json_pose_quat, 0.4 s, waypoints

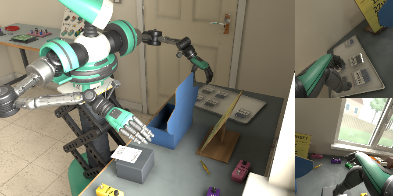R 577 -261 989, 45 34 -82, 89 -26 38, 96, tips 15 -12 123, 21 106 124, 4 106 125, -13 107 122, -28 104 102. L 469 373 909, 4 0 -100, -99 -15 -4, 58, tips 15 -11 124, 21 -84 126, 4 -83 125, -12 -83 122, -27 -86 109. Base. Camera 1118 -870 1598, -56 67 -49, 78 62 -4
{"right": {"position": [0.577, -0.261, 0.989], "rotation": [0.013, 0.734, 0.610, 0.298], "gripper": 0.096, "thumb": [0.015, -0.012, 0.123], "index": [0.021, 0.106, 0.124], "middle": [0.004, 0.106, 0.125], "ring": [-0.013, 0.107, 0.122], "little": [-0.028, 0.104, 0.102]}, "left": {"position": [0.469, 0.373, 0.909], "rotation": [0.014, -0.757, 0.653, -0.013], "gripper": 0.058, "thumb": [0.015, -0.011, 0.124], "index": [0.021, -0.084, 0.126], "middle": [0.004, -0.083, 0.125], "ring": [-0.012, -0.083, 0.122], "little": [-0.027, -0.086, 0.109]}, "base": [0.000, 0.000, 0.000]}

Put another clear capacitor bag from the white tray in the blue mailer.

{"left": {"position": [0.466, 0.344, 0.823], "rotation": [0.015, -0.743, 0.669, -0.014], "ring": [-0.012, -0.084, 0.122], "little": [-0.027, -0.085, 0.109]}}
